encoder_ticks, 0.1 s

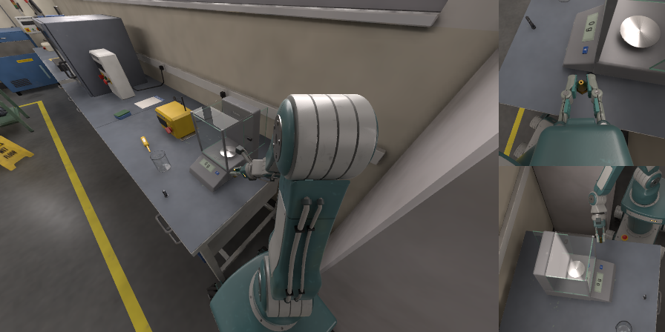R joints 34 9 139 95 45 40, 430 -103 143, 74 35 -57, 43 -90 0, 14. Camera 8 109 664, 57 -39 -72, -56 -83 0
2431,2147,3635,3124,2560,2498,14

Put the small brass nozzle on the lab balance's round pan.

2420,2133,3628,3218,2494,2506,0
